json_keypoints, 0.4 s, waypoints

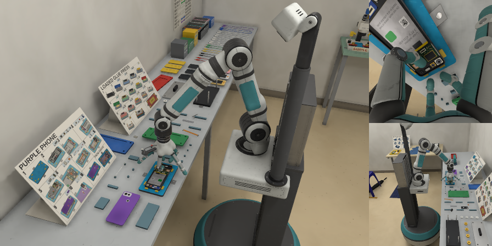R 434 139 25, 0 -2 -100, -4 -100 2, 41, tips 0 -28 133, 113 -36 129, 17 23 133, -17 23 133, -113 -37 129. Base. Camera 33 1184 1033, 23 -79 -57, -96 -29 1
{"arm": {"points": [434.2, 140.6, 145.4, 434.9, 169.2, 25.0, 432.4, 108.3, 25.9], "thumb": [0.0, -27.8, 133.3], "index": [112.6, -36.5, 129.3], "middle": [17.1, 23.4, 132.9], "ring": [-16.9, 23.1, 132.9], "little": [-112.6, -36.6, 129.1]}, "base": [0.0, 0.0, 0.000]}

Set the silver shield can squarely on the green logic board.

{"arm": {"points": [471.6, 94.0, 188.6, 476.0, 117.4, 68.4, 467.4, 69.2, 68.7], "thumb": [0.0, -21.0, 131.9], "index": [112.1, -36.4, 129.6], "middle": [12.9, 17.8, 132.0], "ring": [-13.0, 18.0, 132.0], "little": [-112.4, -36.5, 129.4]}, "base": [-0.1, 0.0, 0.000]}
